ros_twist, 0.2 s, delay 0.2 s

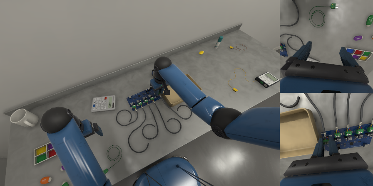R 554 -152 907, 0 0 -100, 1 100 0, 19. L 452 262 982, 0 0 -100, 0 100 0, 94. Base. Camera 233 93 1532, 50 -20 -84, -44 -90 -5

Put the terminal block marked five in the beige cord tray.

right_twist: {linear: {x: -0.068, y: -0.042, z: 0.227}, angular: {x: 0.01, y: -0.56, z: 0.07}}
right_gripper: {position: 0.000}
left_twist: {linear: {x: 0.000, y: 0.000, z: 0.000}, angular: {x: 0.00, y: 0.00, z: 0.00}}
left_gripper: {position: 0.094}
cmd_vel: {linear: {x: 0.000, y: 0.000}, angular: {z: 0.00}}
